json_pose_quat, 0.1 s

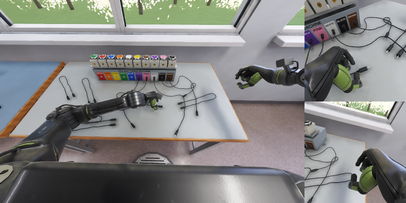R 468 -411 193, 15 41 -90, 98 -17 8, 13, tips 17 27 106, 17 67 108, 7 43 74, -10 41 66, -21 39 59. L 436 -25 26, -6 -41 -91, -99 10 3, 13, tips 17 -27 106, 17 -66 108, 6 -44 74, -10 -40 66, -21 -39 60. Base. Head 1 56. Camera 94 -1 559, 56 1 -83, 2 -100 0
{"right": {"position": [0.468, -0.411, 0.193], "rotation": [0.111, -0.739, -0.635, -0.195], "gripper": 0.013, "thumb": [0.017, 0.027, 0.106], "index": [0.017, 0.067, 0.108], "middle": [0.007, 0.043, 0.074], "ring": [-0.010, 0.041, 0.066], "little": [-0.021, 0.039, 0.059]}, "left": {"position": [0.436, -0.025, 0.026], "rotation": [0.166, 0.657, -0.723, 0.133], "gripper": 0.013, "thumb": [0.017, -0.027, 0.106], "index": [0.017, -0.066, 0.108], "middle": [0.006, -0.044, 0.074], "ring": [-0.010, -0.040, 0.066], "little": [-0.021, -0.039, 0.060]}, "base": [0.000, 0.000, 0.000], "head": [0.021, 0.970]}

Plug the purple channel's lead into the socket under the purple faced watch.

{"right": {"ring": [-0.010, 0.041, 0.065], "little": [-0.020, 0.039, 0.059]}, "left": {"position": [0.435, -0.029, 0.023], "thumb": [0.017, -0.028, 0.106], "index": [0.017, -0.067, 0.107], "little": [-0.021, -0.038, 0.059]}}
